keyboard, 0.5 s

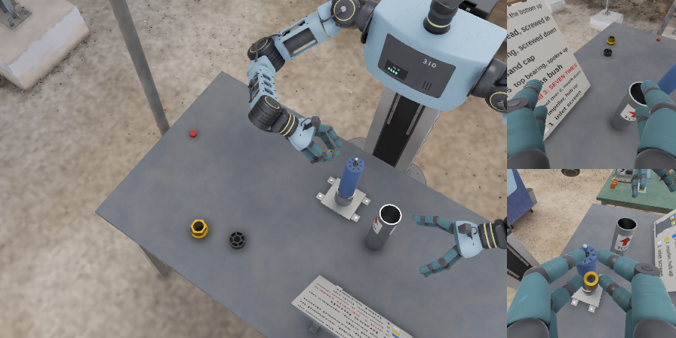R 180 1161 642, 83 51 -24, -28 0 -96, 12, tips 19 -14 130, 19 13 130, -19 16 131, -19 -17 131. L 386 1176 379, -87 50 2, 2 0 100, 112, tips 19 66 131, 19 -66 131, -19 -66 131, -19 66 131. Base. Camera 1477, -3 89 45, 100 3 0

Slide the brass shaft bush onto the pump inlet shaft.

R> d3 r6 w3 q1 x1
